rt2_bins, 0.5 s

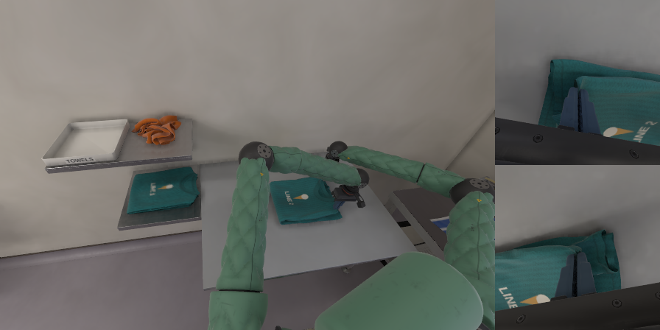R 884 -281 74, 13 16 -98, 1 -99 -16, 2. L 673 -289 71, 5 15 -99, -3 99 15, 2. Base. Camera 33 227 966, 73 -9 -67, -10 -99 2

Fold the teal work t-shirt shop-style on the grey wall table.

0 130 115 138 128 128 128 253 128 114 139 128 128 128 253 128 128 128
